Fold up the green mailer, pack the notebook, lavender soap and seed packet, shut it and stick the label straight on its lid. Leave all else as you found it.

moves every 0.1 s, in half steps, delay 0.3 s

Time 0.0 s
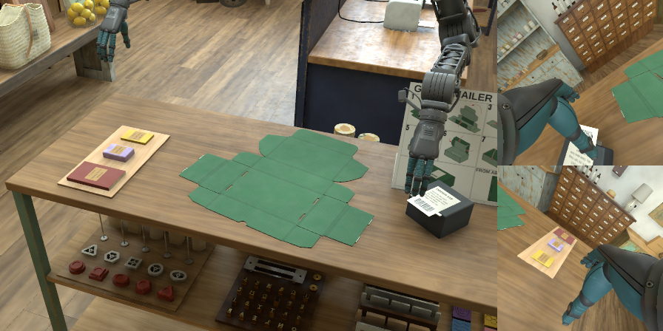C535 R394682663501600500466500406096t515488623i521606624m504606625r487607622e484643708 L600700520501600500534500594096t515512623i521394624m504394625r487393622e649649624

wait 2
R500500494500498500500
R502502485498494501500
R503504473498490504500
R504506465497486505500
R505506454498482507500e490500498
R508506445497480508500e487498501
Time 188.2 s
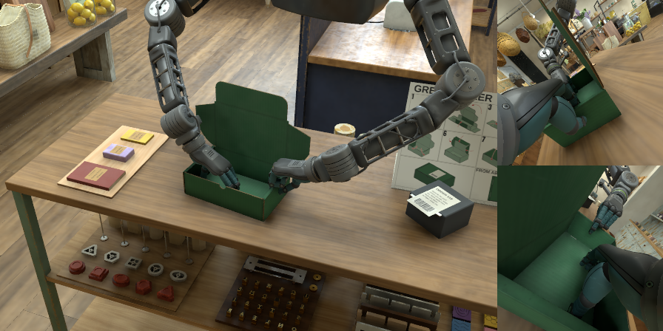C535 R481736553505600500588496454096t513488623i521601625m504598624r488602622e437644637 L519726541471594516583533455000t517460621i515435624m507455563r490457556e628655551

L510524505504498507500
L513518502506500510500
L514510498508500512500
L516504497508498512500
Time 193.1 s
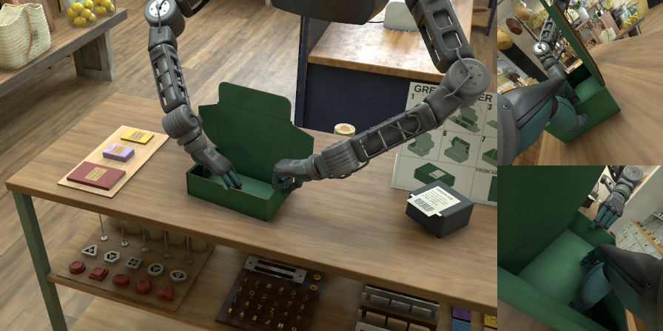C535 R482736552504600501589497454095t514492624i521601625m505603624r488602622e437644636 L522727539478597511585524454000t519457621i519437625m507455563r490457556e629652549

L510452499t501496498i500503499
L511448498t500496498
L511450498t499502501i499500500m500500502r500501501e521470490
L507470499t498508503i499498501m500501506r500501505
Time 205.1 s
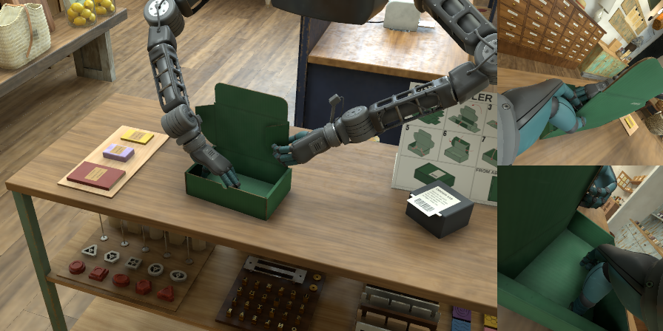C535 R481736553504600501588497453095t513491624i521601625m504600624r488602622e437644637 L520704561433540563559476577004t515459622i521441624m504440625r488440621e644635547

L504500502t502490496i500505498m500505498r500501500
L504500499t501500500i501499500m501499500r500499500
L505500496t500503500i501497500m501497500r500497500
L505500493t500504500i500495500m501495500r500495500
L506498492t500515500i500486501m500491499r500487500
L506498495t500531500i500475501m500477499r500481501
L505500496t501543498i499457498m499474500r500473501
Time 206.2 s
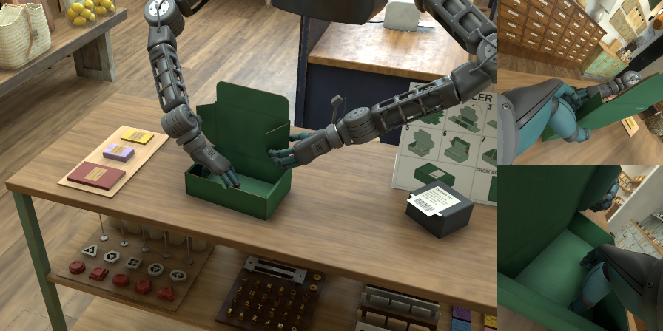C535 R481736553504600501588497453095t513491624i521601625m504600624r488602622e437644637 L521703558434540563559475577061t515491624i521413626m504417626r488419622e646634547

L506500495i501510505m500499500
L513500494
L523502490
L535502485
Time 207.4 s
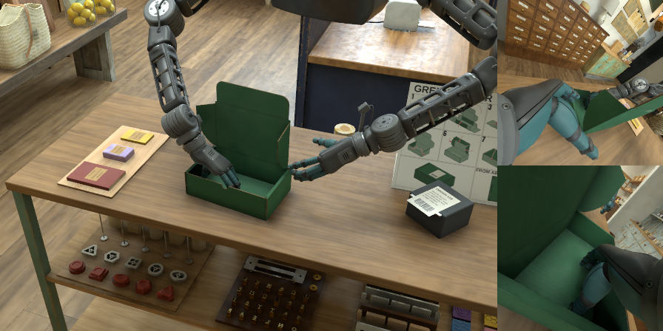C535 R481736553504600501588497453095t513490624i521601625m504600624r488602622e437644637 L537703548434540563559475577096t515512623i521394624m504394625r487393622e659635559

hold
hold
L502502506
hold
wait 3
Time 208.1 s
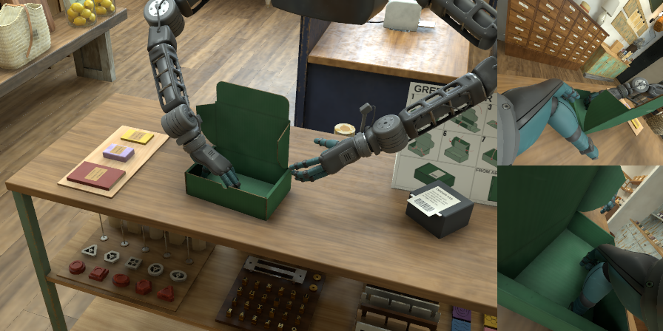C535 R481736553504600501588497453095t513491624i521601625m504600624r488602622e437644637 L537703548434540563559475577096t515512623i521394624m504394625r487393622e659635559

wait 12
Re514534517
Re521550527
R500528518e525554529
Re527552527
Re530552525
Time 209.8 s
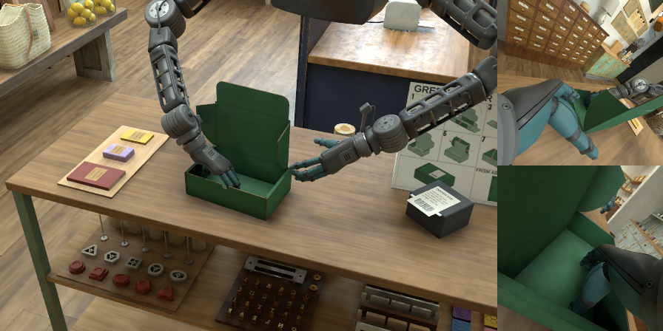C535 R481736553504600501588497453095t513491624i521601625m504600624r488602622e437646637 L537703548434540563559475577096t515512623i521394624m504394625r487393622e659635559

Re534552524
Re538550522
R502530517e541548520
Re544546517
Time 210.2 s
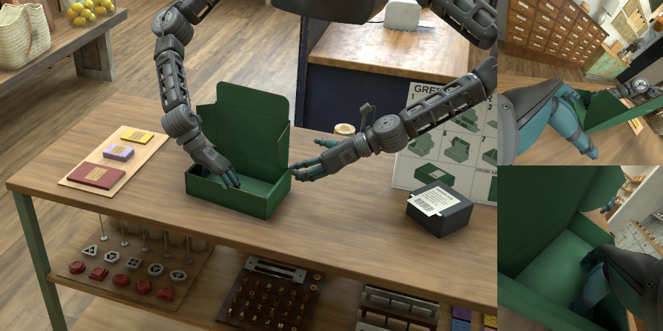C535 R481736553504600500588496453095t513491624i521601625m503600624r488602622e441654643 L537703548434540563559475577096t515512623i521394624m504394625r487393622e659635559

Re547544515
R500530518504498499500e550542512
Re552540511
R503530519e555538508
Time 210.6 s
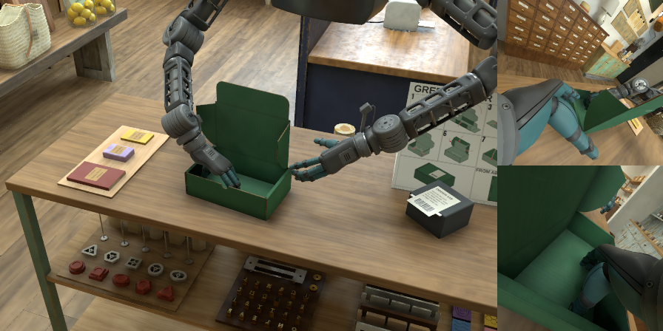C535 R481736553504600500588496453095t513490624i521601625m503600624r488602622e448663646 L537703548434540563559475577096t515512623i521394624m504394625r487393622e659635559

Re556534507
R503518519t502502501e548526506 L502502499496504501500
R507486518t503501500i500502500m501503501r500502500e521514508 L498502486486514502500
R512452514503498497500t503496499i500504499m502503501r500504500e498502510 L497504476477522504500
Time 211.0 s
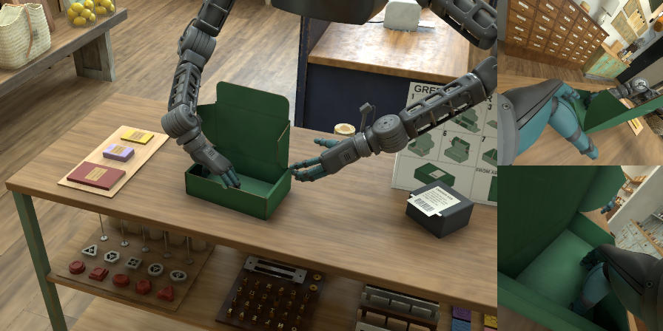C535 R481736553504600500588496454095t513490624i521601625m503600624r488602622e458671648 L537703548434540563559475577096t515512623i521394624m504394625r487393622e659635559

R508422501t502496499i500504499m501504501r500505500 L495502467473524505500
R499416496500498500500m500503500 L492502467473526505500e479514489
R490428504500498500500 L492504467471526504500e477514486
R475442514 L494504468471524504500
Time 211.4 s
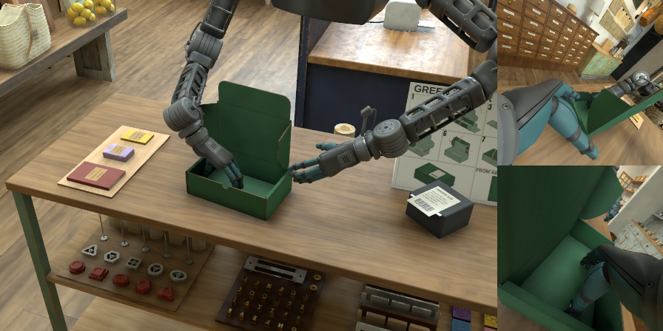C535 R483729555505600502589497454096t515490624i521604625m504604625r488605622e463674650 L537704544440546565568486572096t515512623i521394624m504394625r487393622e657637559

R451458527500502503500 L493504471473524505500
R432474535498504504500t500499500 L493504471473524505500
R419488539498506504500 L492504470471524504500
R414498535500512503500 L495506473473524502500
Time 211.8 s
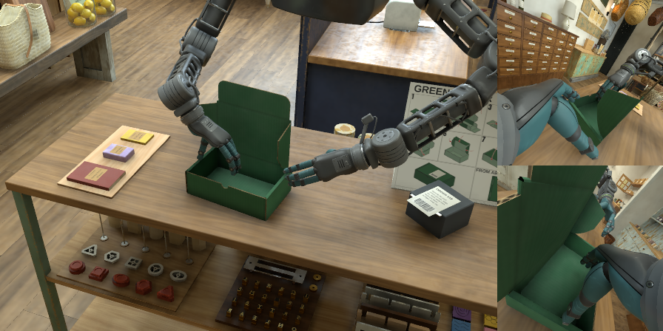C535 R479714557504600501589497455096t515488623i521606624m504606625r488607622e459672652 L536705537450558565581503559096t515512623i521394624m504394625r487393622e653641557

R417502527500520503500 L493506477473524502500
R425506518500528503500e489498530 L493506480471524504500
R433508508501534502500e497502524 L494506484473526505500
R436512503500536500500 L494508490473526505500
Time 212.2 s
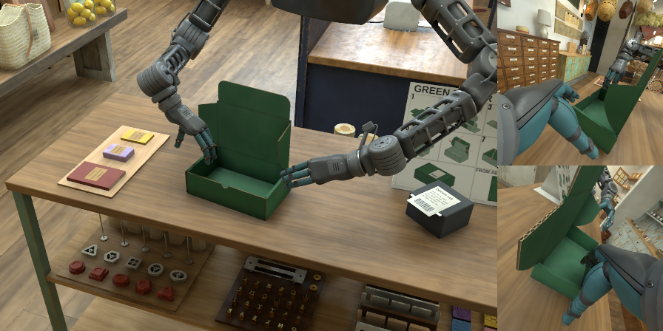C535 R461712565501600500586499448096t515487623i521606624m504606625r488607622e452670660 L535706531460569560590516541096t515512623i521394624m504394625r487393622e647645555

R436510500498538501500 L492510494471524504500
R438510501498538501500 L493512498471524504500
R438512501500538500500 L494514502473524502500
R436510500500538500500 L494514505474524504500
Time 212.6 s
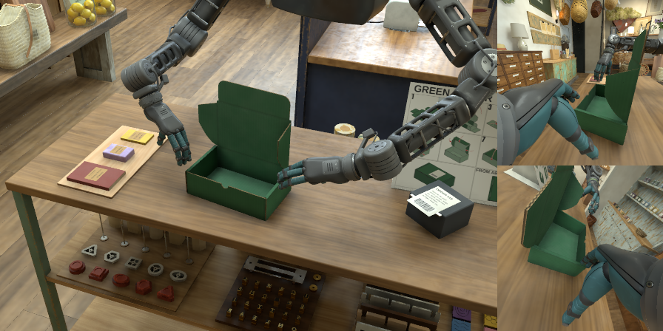C535 R446714566501600500570500428096t515488623i521606624m504606625r488607622e450670666 L533708527467580551594527519096t515512623i521394624m504394625r487393622e642648553

R436510500498538501500 L492514507473524505500
R436510503498538501500 L492514507471526504500e488500492
R438512501500538500500 L492514507471526504500e488498492
R436510500500538500500 L494512505471524504500
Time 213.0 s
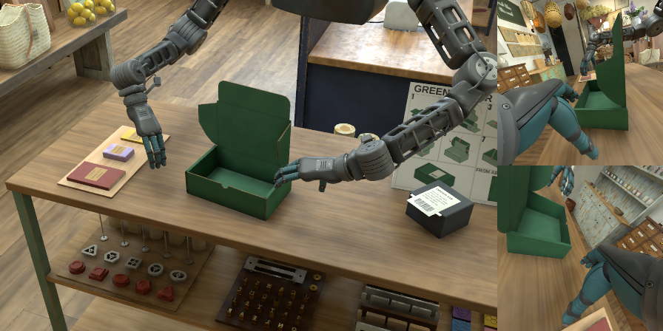C535 R433716566501600500546500411096t515488623i521606624m504606625r488607622e449670669 L532711527473588539595531496096t515512623i521394624m504394625r487393622e638649552

R436508500500538503500 L495514507474524504500
R438510501500538503500 L495516507474524504500
R436510500498538501500 L494518505477520504500
R436508500498538501500 L495520504484514503500
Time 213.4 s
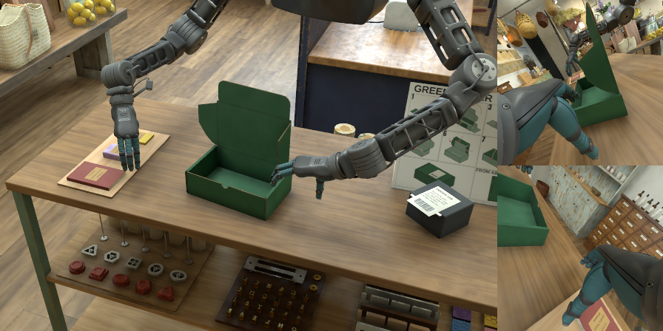C535 R419718566501600500519500402096t515488623i521606624m504606625r488607622e449670670 L531714528476594524591531471096t515512623i521394624m504394625r487393622e636650551

R438510501500538500500 L498526501492508499500
R438510501500538500500 L500530500
R436510500498538501500 L500530500
R448508501500532503500 L501526502
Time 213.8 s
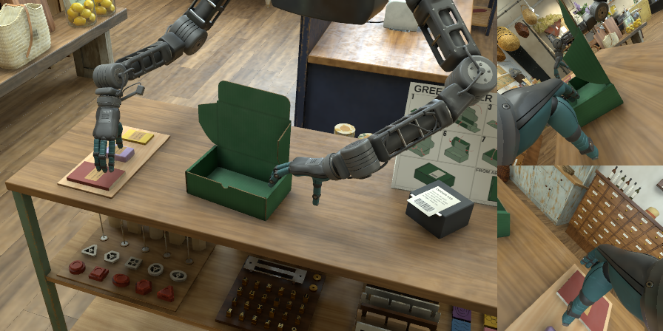C535 R405720567501600500490500400096t515488623i521606624m504606625r488607622e449670668 L530719529475596514585528455096t515512623i521394624m504394625r487393622e634651551

R473504502501518502500 L503520503
R493500501 L503516503499500498500i499502501m499503501
hold
L501514504i499504501m499505502
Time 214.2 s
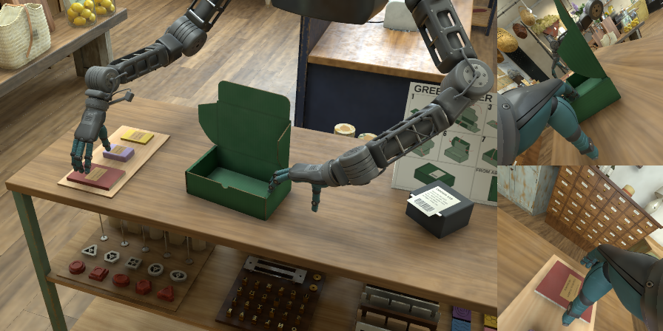C535 R393722566501600500466500406096t515488623i521606624m504606625r488607622e449669664 L530723528474596514584529454096t515512623i522392623m505391624r487393622e632653552

Lm499505502
Li499504502m499506503
R498500504
Li499504501m499506502
Li499505502
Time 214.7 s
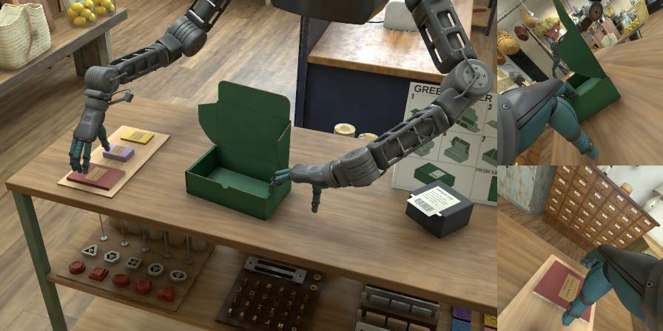C535 R393722566500600500465500406096t515488623i521606624m504606625r488607622e449669664 L530723528473595514583531454096t515512623i521393624m505391624r487393622e632654552

Lm498507502
Lm498507502
Li499506502m499508502
Li500506502m499508502
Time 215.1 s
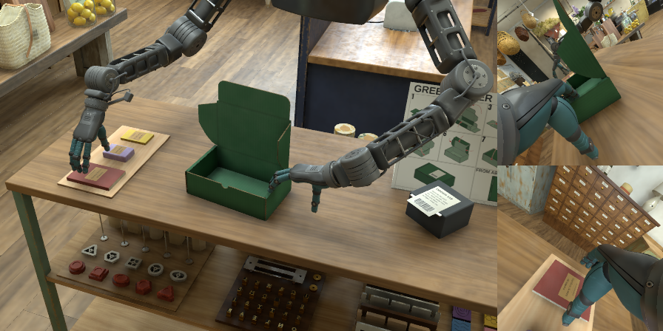C535 R393722567500600500465500406096t515488623i521606624m504606625r488607622e449669664 L530723528473595514583531454096t515512623i521393624m504392625r487393622e632654552

L501520502m499508502
L503524503m499508502
L503526503
Lm499509502
Li499507502m499509503
hold
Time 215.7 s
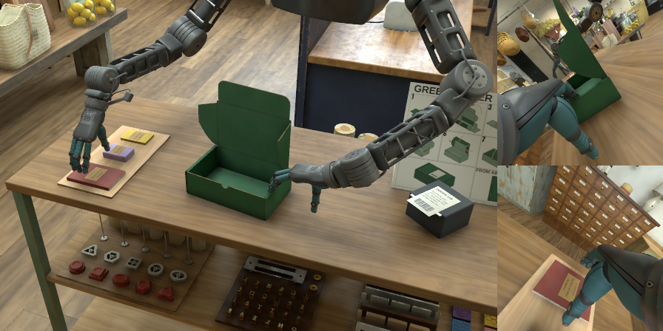C535 R393722567500600500465500406096t515488623i521606624m504606625r488607622e449669664 L529723528472595514583532454096t515512623i521393624m504392625r487393622e632654552

R500502503 Lm499510503
R497518505
R491540508 Li499508503m498510503
R491546508 Lm498510503
R494540505 Lm498511503
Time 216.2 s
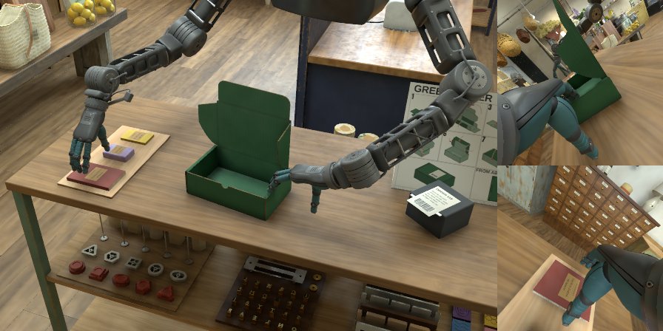C535 R393722567500600500465500406096t515488623i521606624m504606625r488607622e449669664 L529723528471595515583532454096t515512623i521393624m504392625r487393622e631655553

R498534504
R501532502 Li499508502
R501522502
Lm498511502
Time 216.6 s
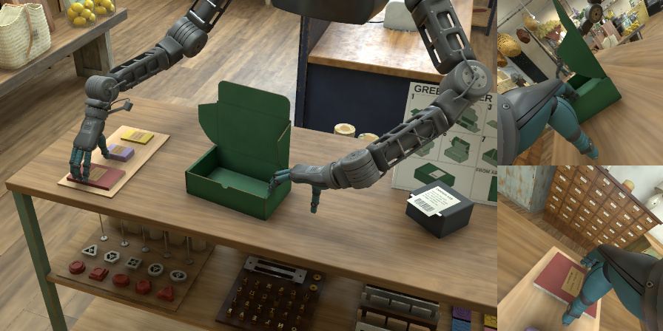C535 R391731568501600500465500406096t515488623i521606624m504606625r488607622e450669662 L529723528471595515583532454096t515512623i521394624m504392625r487393622e632655553

Rm500501501
hold
Rm500502501 Li499508502
Li499509503
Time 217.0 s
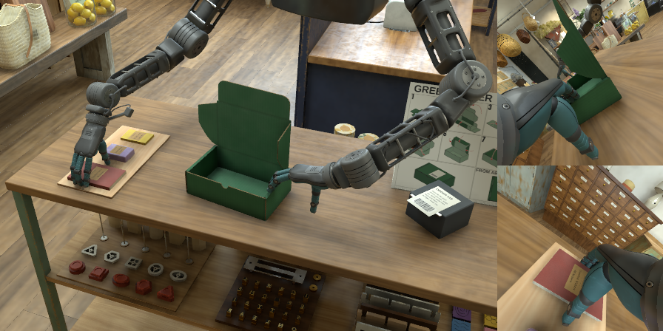C535 R391735567500600499465499406096t515488623i521606624m504605625r488607622e450669661 L529723529471595515582533454096t515512623i521394624m504394625r487393622e631655553

Li499510503
Rt500504501i500494501m500496500r500495500 Li499512503m499510503
R501504504t500509501i500491501
R501502504t500509501i500492501m500495500
Rt500507500i500501500m500495500r500496500 Li499512503
